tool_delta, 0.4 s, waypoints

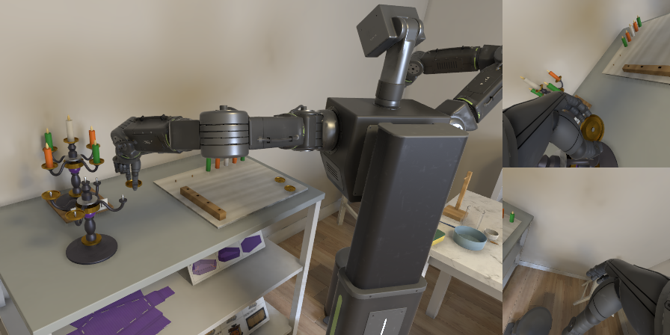R 558 359 1463, 0 100 0, -24 0 97, 81, tips 13 -10 103, 18 89 104, 3 90 105, -11 90 102, -24 88 86. L -286 513 963, 1 100 1, 42 0 -91, 39, tips 13 -12 104, 20 -64 105, 5 -63 105, -9 -35 47, -18 -35 43. Base. Camera 1543, 4 42 91, 100 -9 0

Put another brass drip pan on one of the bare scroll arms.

R500500500 L466522503499499502485t501487498i499508499m501505498r500500500l500500500
